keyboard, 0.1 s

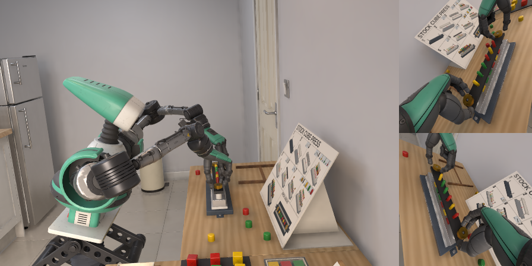R 31 441 1243, 0 100 -1, 79 1 62, 33, tips 15 23 125, 24 70 126, 6 71 125, -10 41 65, -22 39 59. L 33 442 1500, 0 100 1, -81 -1 59, 33, tips 15 -23 124, 24 -71 126, 6 -71 125, -10 -41 66, -22 -39 59. Base. Camera 544, -1 21 98, 100 7 0

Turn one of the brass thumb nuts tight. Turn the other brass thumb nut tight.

R> q11 x1 ring 0 -1 1 L> d1 q11
